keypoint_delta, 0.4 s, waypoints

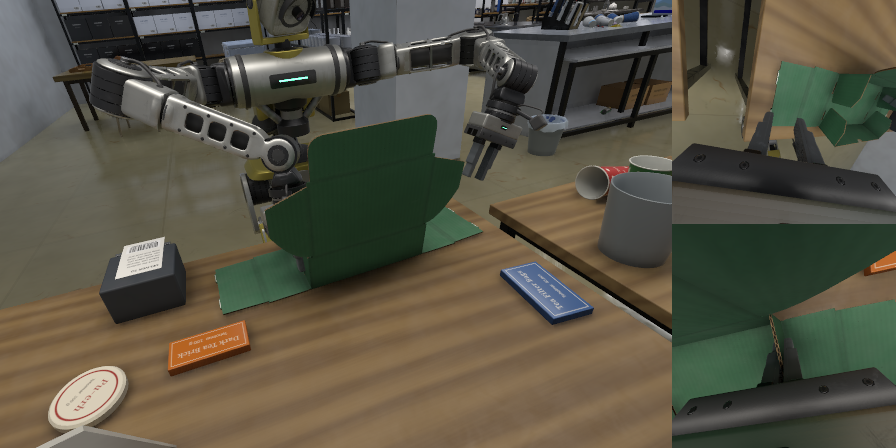R -92 408 547, 9 97 -24, -93 0 -37, 2. L 285 338 751, -37 91 -20, -85 -42 -33, 30. Base. Camera 448, -4 51 86, 100 8 0

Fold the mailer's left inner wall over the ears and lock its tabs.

R492513519509490469517490472 L514554503491497508490499508 B500500500
